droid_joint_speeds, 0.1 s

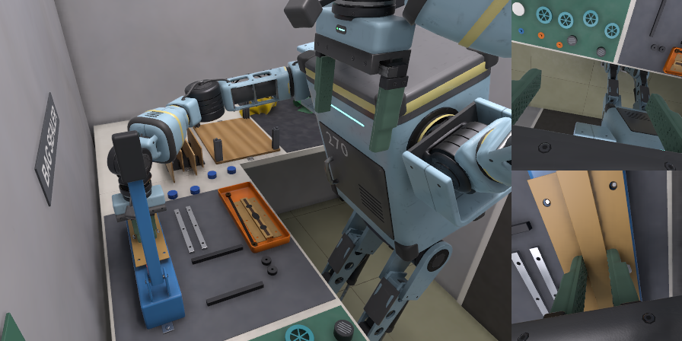R joints 101 16 -90 64 84 -85 -42, 592 -106 925, 0 0 -100, 100 1 0, 23. L joints 170 52 -105 101 134 -115 54, 334 289 1344, 0 0 -100, 0 -100 0, 110. Torso joints 466. Base. Camera 592 634 1529, -31 -79 -53, -93 37 -1

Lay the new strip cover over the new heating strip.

[-0.07, -0.01, -0.02, 0.00, -0.05, 0.06, 0.01, 0.82, 0.01, 0.01, 0.00, 0.01, 0.00, 0.00, 0.01, 0.00, 0.000, 0.000, 0.000, 0.00]
